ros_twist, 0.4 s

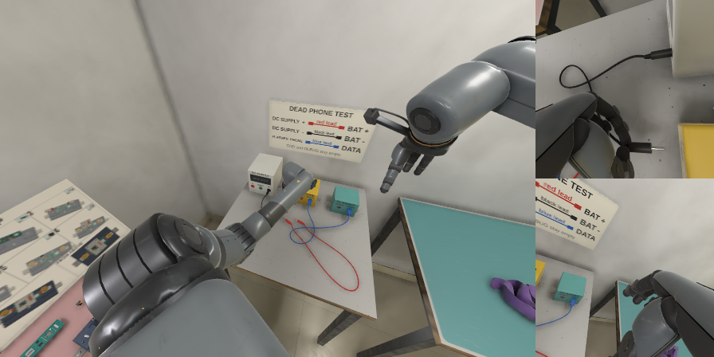R 558 88 425, 0 0 -100, 100 0 0, 96, tips 17 -13 122, 29 106 123, 6 107 125, -18 107 121. L 572 396 39, 43 -25 -87, 78 -39 50, 0, tips 16 -35 107, 24 -51 110, 6 -45 66, -13 -43 58. Base. Head 46 41. Camera 109 61 699, 53 55 -65, 72 -69 0

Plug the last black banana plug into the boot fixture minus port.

right_twist: {linear: {x: 0.000, y: 0.000, z: 0.000}, angular: {x: 0.00, y: 0.00, z: 0.00}}
right_gripper: {position: 0.096}
right_thumb: {thumb_x: 0.000, thumb_y: 0.000, thumb_z: 0.000}
right_index: {index_x: 0.000, index_y: 0.000, index_z: 0.000}
right_middle: {middle_x: 0.000, middle_y: 0.000, middle_z: 0.000}
right_ring: {ring_x: 0.000, ring_y: 0.000, ring_z: 0.000}
left_twist: {linear: {x: 0.027, y: 0.014, z: 0.000}, angular: {x: -0.01, y: 0.00, z: -0.01}}
left_gripper: {position: 0.000}
left_thumb: {thumb_x: 0.000, thumb_y: 0.000, thumb_z: 0.000}
left_index: {index_x: 0.000, index_y: 0.000, index_z: 0.000}
left_middle: {middle_x: 0.000, middle_y: 0.000, middle_z: 0.000}
left_ring: {ring_x: 0.000, ring_y: 0.000, ring_z: 0.000}
cmd_vel: {linear: {x: 0.000, y: 0.000}, angular: {z: 0.000}}
head: {pan: 0.00, tilt: 0.00}
